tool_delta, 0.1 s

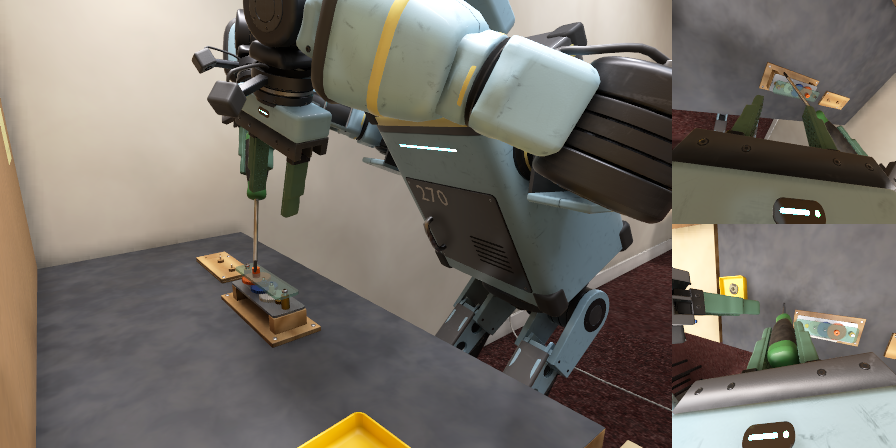R -115 63 594, 0 89 -46, -78 29 55, 29. L -79 91 506, -19 93 32, -68 -36 64, 56. Base. Camera 322, -1 25 97, 100 2 0

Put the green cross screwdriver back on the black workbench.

R506504504505504517472 L508513492504499483500 B500500500
